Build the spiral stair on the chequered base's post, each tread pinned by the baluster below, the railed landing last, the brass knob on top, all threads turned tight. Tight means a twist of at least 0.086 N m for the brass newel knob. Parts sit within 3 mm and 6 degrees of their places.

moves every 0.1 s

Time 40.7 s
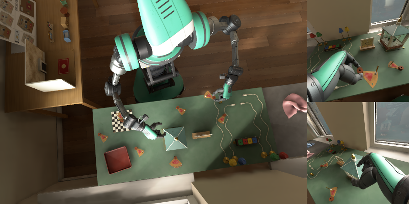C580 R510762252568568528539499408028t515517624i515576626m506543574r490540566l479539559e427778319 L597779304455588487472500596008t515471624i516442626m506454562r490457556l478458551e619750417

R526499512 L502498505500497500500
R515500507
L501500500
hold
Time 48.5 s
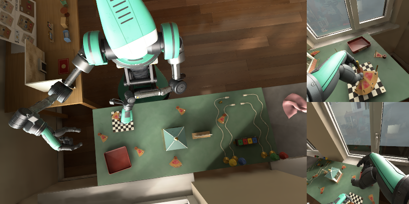C580 R413689241573567513519499402028t515517624i515576626m506543574r490540566l479539559e367730301 L440787267456589491485503599008t515471624i516442626m506454562r490457556l478458551e534773323

L500506501
L500506501
L499506501
L499505501
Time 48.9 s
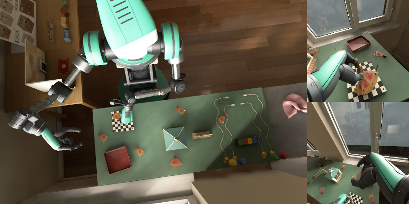C580 R413689241573567513519499402028t515517624i515576626m506543574r490540566l479539559e367730301 L440790267456589491485503599008t515471624i516441626m506454562r490457556l478458551e535773324

L500505501
L500506501
L499506501
L499505501
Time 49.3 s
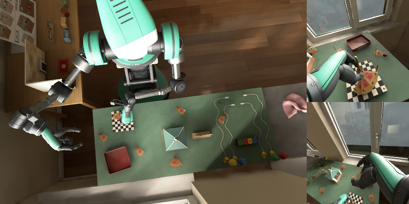C580 R413689241573567513519499402028t515517624i515576626m506543574r490540566l479539559e367730301 L440792267456589491485503599008t515471624i516441626m506454562r490457556l478458551e535774325

L499505501
L500506501e503499500
L500506501
L500506501
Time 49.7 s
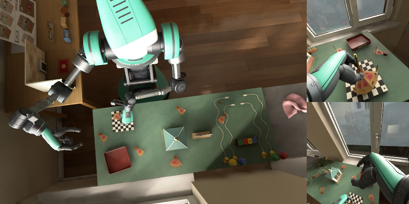C580 R413689241573567513519499402028t515517624i515576626m506543574r490540566l479539559e367730301 L440794267456589490485503599008t515471624i516441626m506454562r490457556l478458551e536774325

L500506501
L499506501
L499505501
L500505501
